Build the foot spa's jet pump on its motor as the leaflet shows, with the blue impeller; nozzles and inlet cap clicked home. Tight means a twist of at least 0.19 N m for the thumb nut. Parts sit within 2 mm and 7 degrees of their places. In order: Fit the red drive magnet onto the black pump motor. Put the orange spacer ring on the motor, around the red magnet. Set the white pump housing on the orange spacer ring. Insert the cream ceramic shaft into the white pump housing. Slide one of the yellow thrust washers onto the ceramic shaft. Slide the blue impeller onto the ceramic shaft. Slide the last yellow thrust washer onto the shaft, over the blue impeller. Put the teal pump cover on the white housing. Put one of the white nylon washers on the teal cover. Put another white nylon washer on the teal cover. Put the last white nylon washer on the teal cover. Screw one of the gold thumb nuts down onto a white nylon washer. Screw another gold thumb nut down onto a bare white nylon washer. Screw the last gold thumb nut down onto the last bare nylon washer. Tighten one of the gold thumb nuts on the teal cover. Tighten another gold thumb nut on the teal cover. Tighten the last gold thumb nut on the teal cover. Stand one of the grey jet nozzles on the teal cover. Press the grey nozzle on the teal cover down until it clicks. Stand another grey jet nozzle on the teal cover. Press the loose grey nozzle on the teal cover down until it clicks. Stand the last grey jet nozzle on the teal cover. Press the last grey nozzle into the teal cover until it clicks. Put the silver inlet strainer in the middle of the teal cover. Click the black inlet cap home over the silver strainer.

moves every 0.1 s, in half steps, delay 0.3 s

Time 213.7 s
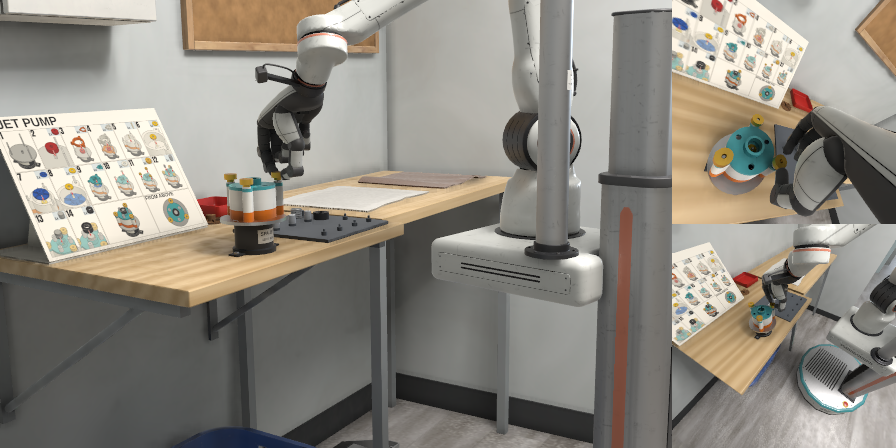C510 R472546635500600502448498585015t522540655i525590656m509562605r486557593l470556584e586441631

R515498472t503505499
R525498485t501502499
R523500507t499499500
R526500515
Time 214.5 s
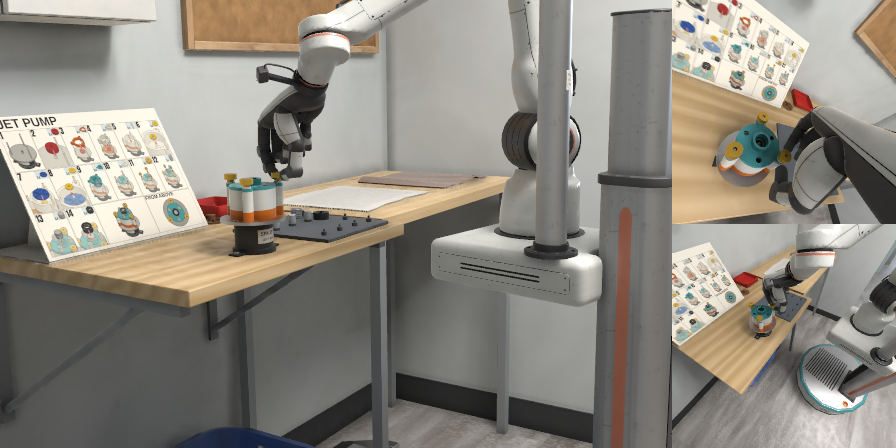C510 R475546633499600502448498585013t525543655i524593657m509562605r486557593l470556584e588440631

R478498494i500501500
R477498487i500501500
R476500489t503504499
R494498480t503505499
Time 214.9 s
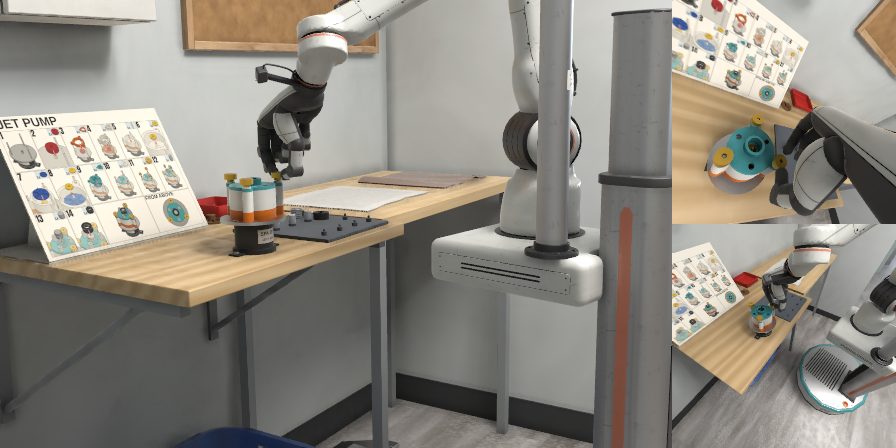C510 R472546635500600502448498585015t522540655i525590657m509562605r486557593l470556584e586441631

R515498472t502505499
R525498485t500502500
R523498507t500499500
R528500515t499499500
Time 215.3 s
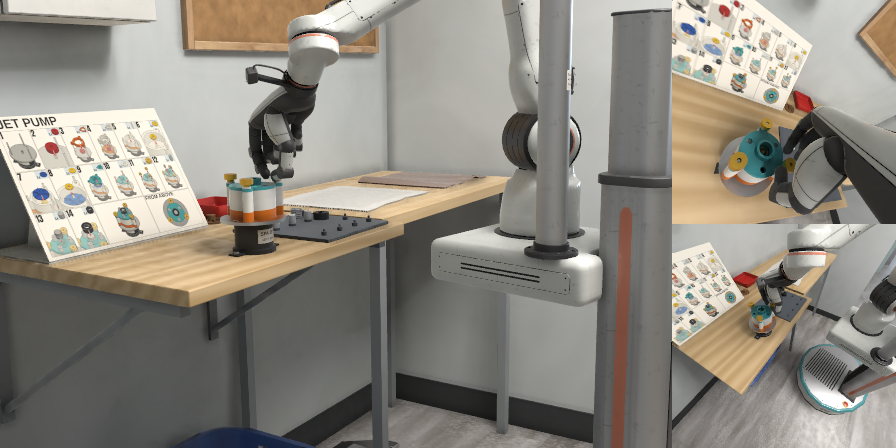C510 R471546631499600502448498586011t525544655i525590656m509562605r486557593l470556584e584441630

R528500515i500496499
R511500523
R490500531i500495498
R479500517i500498499
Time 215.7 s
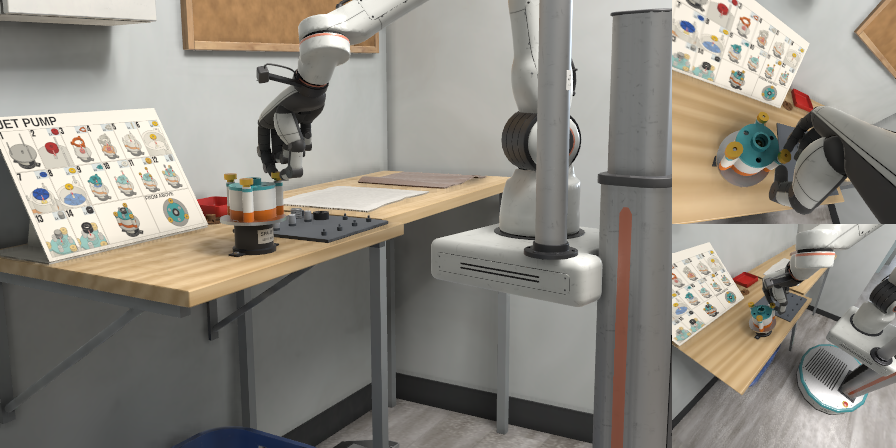C510 R475546633499600502448498585013t524543655i524593657m509562605r486557593l470556584e588440631

R478498494i500501500
R477498487
R476498489t503503499
R494498480t504505499
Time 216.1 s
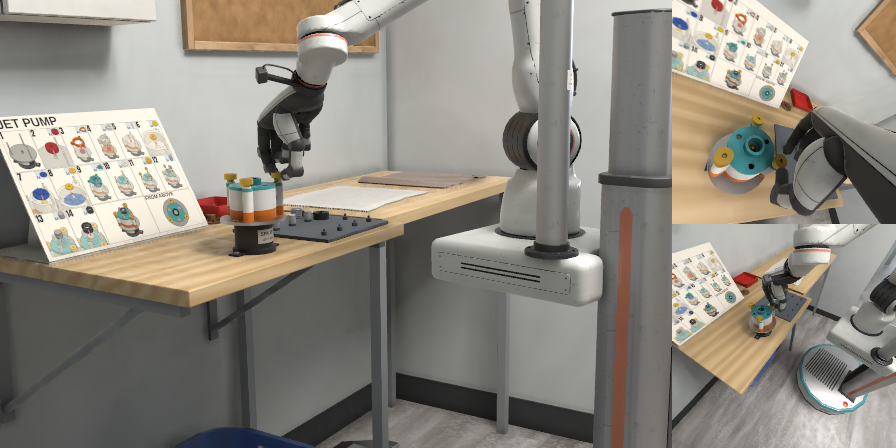C510 R472546635500600502448498585015t522540655i525590656m509562605r486557593l470556584e586441631

R514498471
R525498485
R525500507t499499500
R528500515i500498500
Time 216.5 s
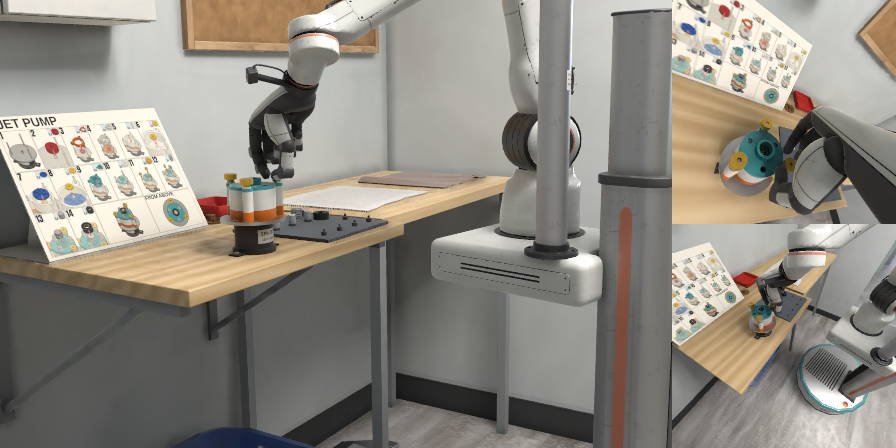C510 R470546631499600502448498586011t525544655i525591656m509562605r486557593l470556584e583441629

R530500512i500496499
R520500505i500495499
hold
Ri501495498
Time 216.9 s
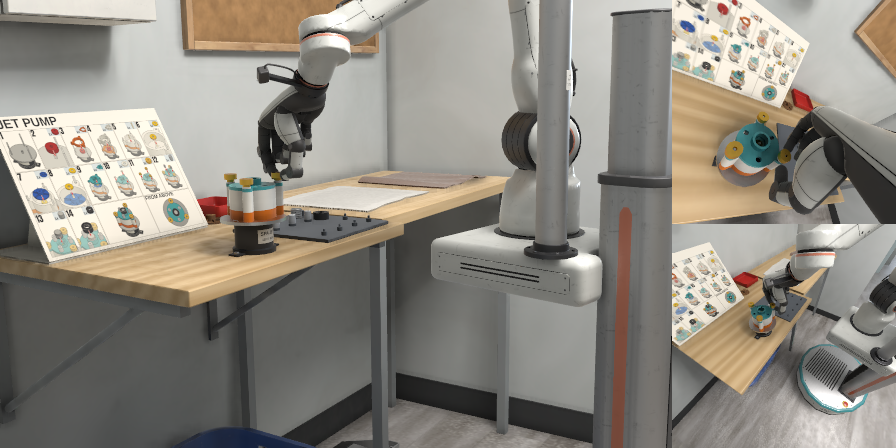C510 R475546632499600502448498585014t525543655i524594658m509562605r486557593l470556584e588440631

Ri501494498
R501498503
R492498516i501494498
R484498530i501494498
